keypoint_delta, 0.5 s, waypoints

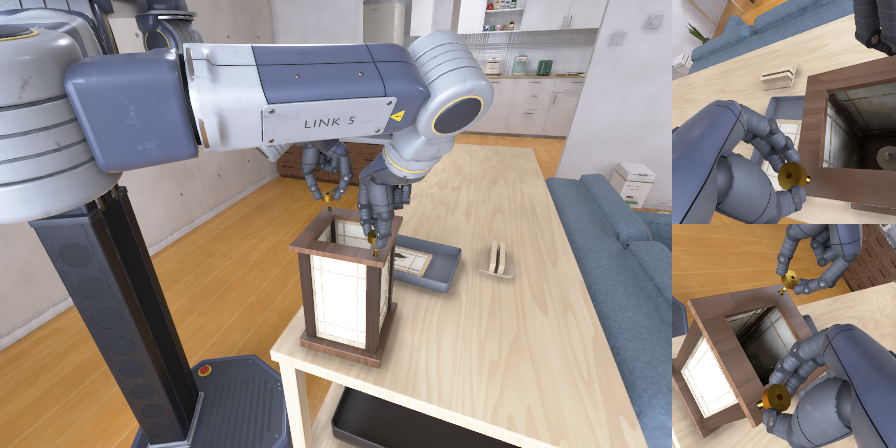R 52 241 416, 0 100 0, -20 0 98, 19, tips 15 30 124, 24 64 126, 6 63 125, -10 42 56, -22 41 51. L -23 241 576, 0 100 0, -98 0 -20, 19, tips 15 -28 124, 24 -62 125, 6 -62 125, -10 -43 56, -22 -42 51. Base. Camera 512, -2 47 88, 100 3 0

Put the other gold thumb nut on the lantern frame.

R500513500497500515503500486t501511496i499494498m500495498r500500500l500500500 L502512501515500502486500496t501488497i499506498m500506497r500500500l500500500 B500500500
